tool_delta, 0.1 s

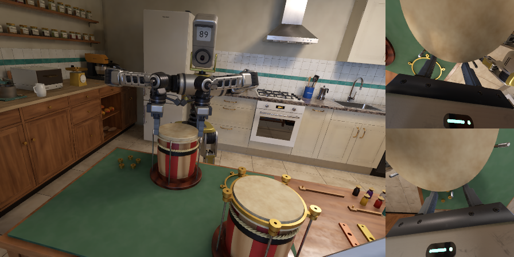R -129 335 829, -2 100 0, 9 0 -100, 61. L 59 334 847, 2 100 1, -9 -1 100, 61. Base. Camera 572, 3 36 93, 100 -8 0

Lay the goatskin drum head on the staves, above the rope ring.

R506499507500502499499 L506501507500502499499 B500500500
